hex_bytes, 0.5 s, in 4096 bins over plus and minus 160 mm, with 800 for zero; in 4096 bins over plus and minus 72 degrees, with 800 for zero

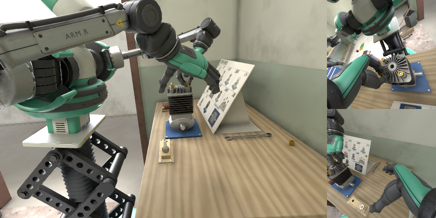R 51 97 475, -8 82 57, 99 0 14, 96, tips 15 -17 120, 21 111 121, 4 111 122, -13 112 119, -28 109 99. L 83 135 747, 0 100 -1, 93 0 37, 3, tips 18 -37 124, 23 -52 124, 7 -58 125, -10 -43 56, -22 -42 51. Base. Camera 347, -3 30 95, 100 9 0

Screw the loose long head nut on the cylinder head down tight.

800800800800800800000800800800800800800800800800800800800800800800800800800800800800DD58118638088117AF8038017AC802800800800800800800800800800
